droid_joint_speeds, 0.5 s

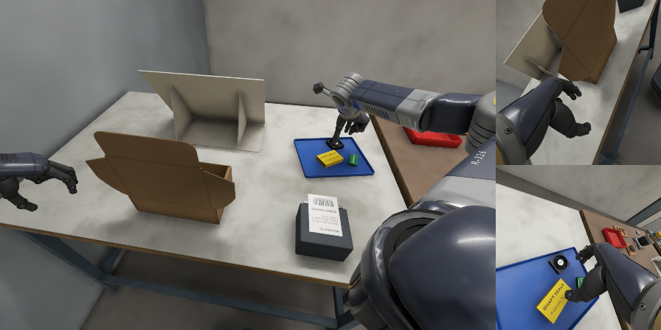R joints 69 101 -109 69 69 -68 84, 506 -598 871, 1 0 -100, 25 -97 1, 70, tips 15 4 125, 24 89 126, 7 89 125, -10 40 66, -21 39 60. L joints 44 81 -62 64 99 -90 -54, 567 234 934, 0 0 -100, -30 95 0, 61, tips 15 -9 124, 24 -84 125, 6 -84 125, -10 -40 66, -21 -39 59. Torso joints 468. Base. Head -26 45. Camera 107 -37 1332, 63 -31 -71, -44 -90 0

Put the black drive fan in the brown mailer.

[-0.55, -0.15, -0.01, -0.98, 0.11, -0.37, 0.12, 0.27, 0.000, 0.000, 0.000, 0.000, 0.000, 0.000, 0.000, 0.000, 0.000, 0.000, 0.000, 0.000, 0.000, 0.000, 0.000, 0.01, 0.00, 0.00, 0.01, 0.00, 0.00, 0.01, 0.37, 0.000, 0.000, 0.000, 0.000, 0.000, 0.000, 0.000, 0.000, 0.000, 0.000, 0.000, 0.000, 0.000, 0.000, 0.000, -0.001, 0.000, 0.000, 0.000, 0.00, 0.00]
